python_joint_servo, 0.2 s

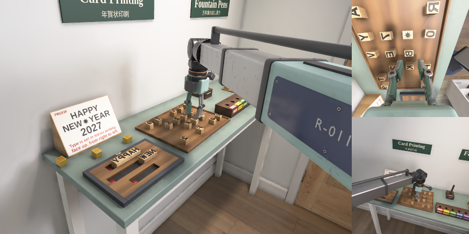R joints 85 87 159 159 0 -87 49, 120 -774 63, 1 0 -100, -72 70 0, 36. Torso joints 665. Base. Camera 294 6 434, -12 -89 -44, -99 11 5
arm.servo_j([1.482, 1.513, 0.159, 0.159, 0.005, -1.513, 0.857])
arm.gripper.move(0.036)
torso.move(0.665)
base.move(0.000, 0.000, 0.000)

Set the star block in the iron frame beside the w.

arm.servo_j([1.527, 1.510, 0.178, 0.178, 0.002, -1.508, 0.811])
